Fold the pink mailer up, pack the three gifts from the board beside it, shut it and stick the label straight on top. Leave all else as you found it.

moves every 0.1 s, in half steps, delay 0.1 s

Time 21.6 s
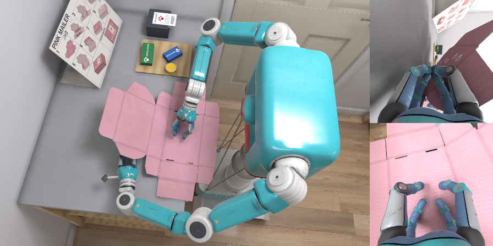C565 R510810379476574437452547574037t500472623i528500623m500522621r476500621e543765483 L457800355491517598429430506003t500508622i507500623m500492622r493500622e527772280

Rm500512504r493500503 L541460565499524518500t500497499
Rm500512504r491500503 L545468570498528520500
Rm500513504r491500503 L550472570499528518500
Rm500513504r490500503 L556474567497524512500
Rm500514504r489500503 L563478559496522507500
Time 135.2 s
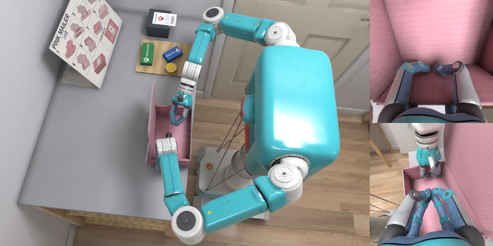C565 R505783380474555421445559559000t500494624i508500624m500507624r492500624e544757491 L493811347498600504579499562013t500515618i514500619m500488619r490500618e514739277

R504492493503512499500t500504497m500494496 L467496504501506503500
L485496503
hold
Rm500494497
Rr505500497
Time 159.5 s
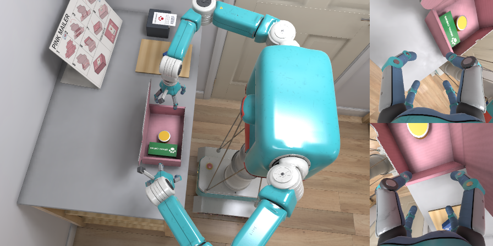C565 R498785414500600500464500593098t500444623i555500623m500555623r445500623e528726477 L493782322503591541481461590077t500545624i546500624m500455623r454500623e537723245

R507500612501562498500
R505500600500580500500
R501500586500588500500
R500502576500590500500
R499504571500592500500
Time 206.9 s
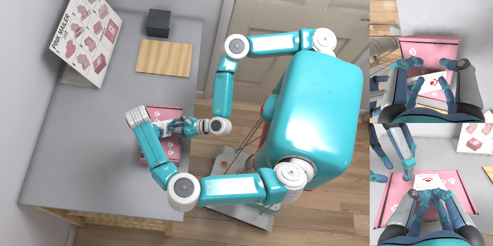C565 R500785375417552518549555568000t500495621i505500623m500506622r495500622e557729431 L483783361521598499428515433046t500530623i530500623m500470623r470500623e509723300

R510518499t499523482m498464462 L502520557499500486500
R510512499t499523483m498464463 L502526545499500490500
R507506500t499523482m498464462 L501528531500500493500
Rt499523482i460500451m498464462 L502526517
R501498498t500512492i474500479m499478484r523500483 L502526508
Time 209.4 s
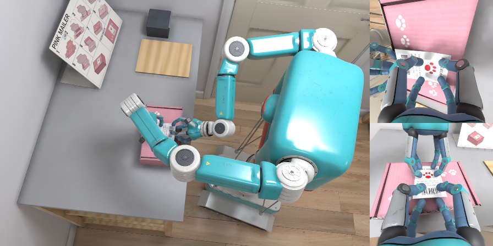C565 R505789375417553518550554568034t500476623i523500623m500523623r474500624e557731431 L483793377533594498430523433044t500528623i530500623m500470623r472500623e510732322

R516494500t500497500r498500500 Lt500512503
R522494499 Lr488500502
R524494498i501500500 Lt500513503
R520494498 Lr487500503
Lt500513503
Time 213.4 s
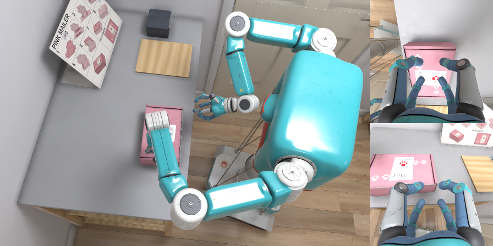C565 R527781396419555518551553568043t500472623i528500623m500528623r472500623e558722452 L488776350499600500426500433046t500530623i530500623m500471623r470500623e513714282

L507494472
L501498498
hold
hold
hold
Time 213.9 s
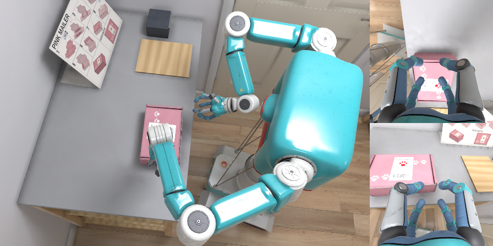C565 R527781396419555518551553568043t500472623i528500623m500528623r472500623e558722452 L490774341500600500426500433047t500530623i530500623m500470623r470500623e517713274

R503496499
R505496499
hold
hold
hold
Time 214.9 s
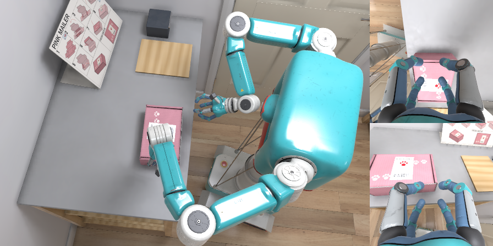C565 R528780396419555518551553568043t500472623i528500623m500528623r472500623e558722452 L491774341500600500426500433047t500530623i530500623m500470623r470500623e517713274

hold
hold
hold
hold
hold
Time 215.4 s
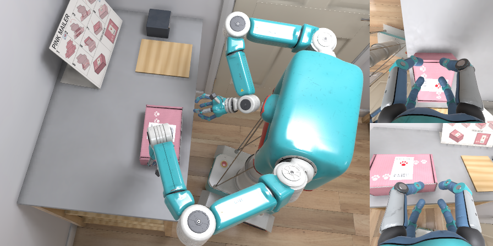C565 R528780396419555518551553568043t500472623i528500623m500528623r472500623e558722452 L491774341500600500426500433047t500530623i530500623m500470623r470500623e517713274

done
